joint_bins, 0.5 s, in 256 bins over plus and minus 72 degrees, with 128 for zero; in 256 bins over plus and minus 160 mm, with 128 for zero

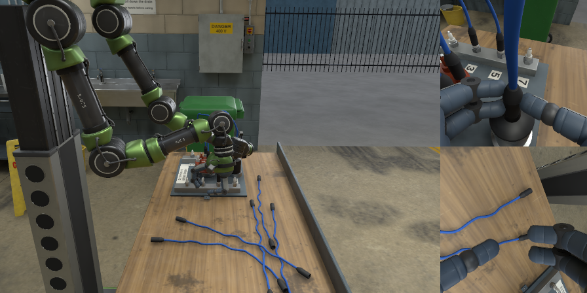R joints -12 7 104 -12 -105 -153, 435 -145 225, -50 5 -87, -81 34 48, 26, tips 0 -22 130, 12 21 130, -12 21 131. L joints -2 21 49 105 60 27, 564 414 135, -27 85 -45, 96 27 -6, 11, tips 0 14 127, 12 -15 130, -12 -14 131. Torso joints 813. Base. Camera 492 -1095 750, 0 93 -36, 100 1 1

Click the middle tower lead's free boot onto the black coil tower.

128 128 128 128 128 128 52 128 128 128 128 128 128 128 128 128 128 128 129 128 128 128 52 128 135 130 128 123 128 128 124 128 128 128 128 128
